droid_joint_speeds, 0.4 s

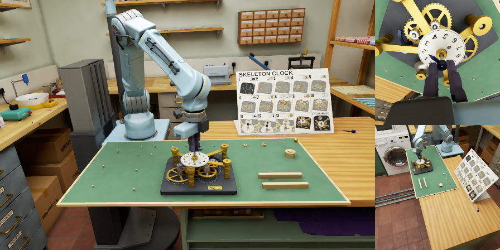R joints 78 32 31 100 -37 63 -18, 345 -418 124, 0 0 -100, -61 -79 0, 14. Torso joints 523. Base. Camera 364 -1121 482, -6 92 -38, 100 4 -5

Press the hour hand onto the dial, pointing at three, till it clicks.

[-0.01, 0.01, -0.01, 0.00, 0.00, -0.01, 0.01, 1.00, 0.000, 0.000, 0.000, 0.000]
